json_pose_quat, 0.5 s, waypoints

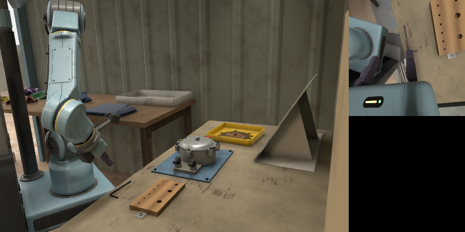R 108 -277 105, 52 26 -81, 44 -90 0, 63. Base. Camera -103 -985 405, 51 83 -24, 85 -53 -4
{"arm": {"position": [0.108, -0.277, 0.105], "rotation": [0.068, -0.927, -0.217, -0.297], "gripper": 0.063}, "base": [0.000, 0.000, 0.000]}

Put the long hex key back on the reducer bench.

{"arm": {"position": [0.099, -0.282, 0.150], "rotation": [0.045, -0.952, -0.219, -0.209], "gripper": 0.072}}
